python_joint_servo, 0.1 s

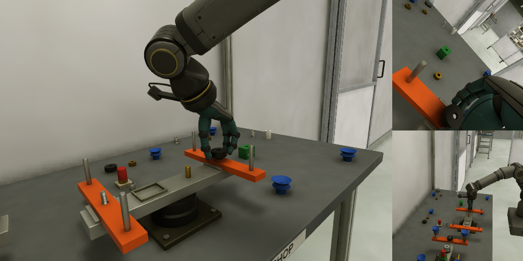R joints -42 33 -18 85 -23 82 124, 472 116 96, 0 1 -100, -2 -100 -1, 37, tips 13 14 104, 18 65 106, 4 64 105. Torso joints 519. Base. Camera 159 423 247, 76 -61 -23, -64 -77 -6
arm.servo_j([-0.729, 0.573, -0.309, 1.485, -0.399, 1.430, 2.156])
arm.gripper.move(0.037)
arm.move_thumb(0.013, 0.014, 0.104)
arm.move_index(0.018, 0.065, 0.106)
arm.move_middle(0.004, 0.064, 0.105)
torso.move(0.519)
base.move(0.000, 0.000, 0.000)

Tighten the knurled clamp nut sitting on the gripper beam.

arm.servo_j([-0.756, 0.331, -0.271, 1.831, -0.658, 1.018, 1.812])
arm.gripper.move(0.039)
arm.move_index(0.018, 0.066, 0.106)
